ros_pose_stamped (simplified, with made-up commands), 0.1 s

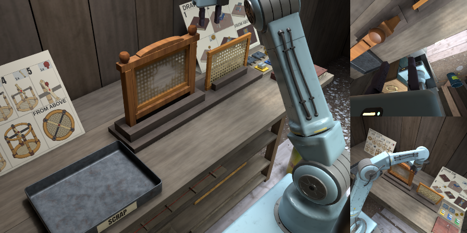R 574 -165 351, 0 1 -100, -29 -96 -1, 43. Base. Camera -98 618 779, 58 -52 -63, -67 -74 0
pose: {position: {x: 0.5743, y: -0.1651, z: 0.3511}, orientation: {x: -0.989, y: 0.147, z: 0.002, w: 0.007}}
gripper: {position: 0.0430}
base: {forward: 0.0000, left: 0.0000, turn_left: 0.000}

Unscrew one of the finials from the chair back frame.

pose: {position: {x: 0.6008, y: -0.1493, z: 0.3450}, orientation: {x: -0.938, y: 0.345, z: 0.001, w: 0.007}}
base: {forward: -0.0001, left: -0.0001, turn_left: 0.000}
